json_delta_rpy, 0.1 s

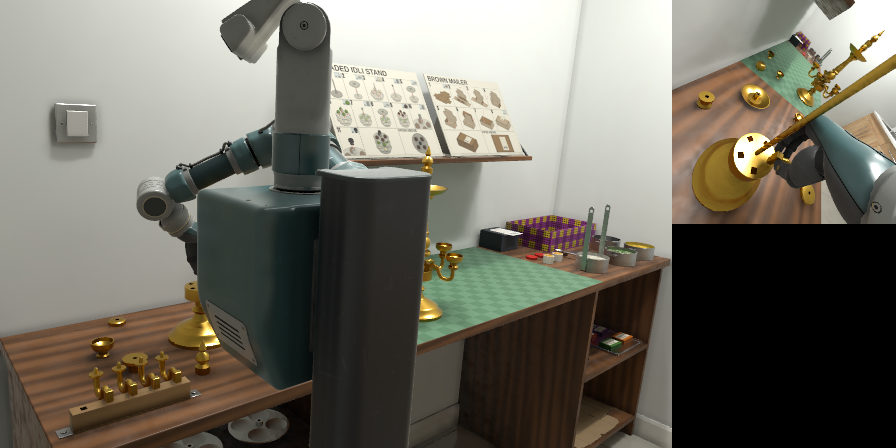R 547 -115 155, -3 -10 -99, 2 -100 10, 7, tips 15 36 123, 24 59 125, 6 58 125, -10 43 56, -22 42 51. Base. Camera -524 414 534, 75 -63 -21, -63 -77 5

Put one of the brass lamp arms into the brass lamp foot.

{"arm": {"position": {"x": 0.1, "y": -0.3, "z": -4.1}, "grip": 0.00}}
